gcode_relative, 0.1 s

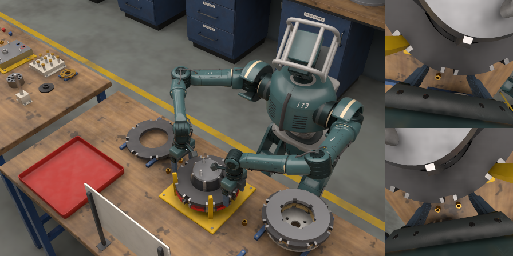R 460 -281 94, 0 -2 -100, 100 -1 0, 90. L 461 -8 93, 1 3 -100, -100 0 -1, 91. Base. Camera 1380 628 1490, -54 -50 -68, -65 76 -3

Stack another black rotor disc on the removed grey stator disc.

T1 G91 G1 X0.0 Y-0.1 Z12.1
T2 G91 G1 X0.0 Y-0.3 Z12.0 A0.0 B0.0 C0.0 S90.4
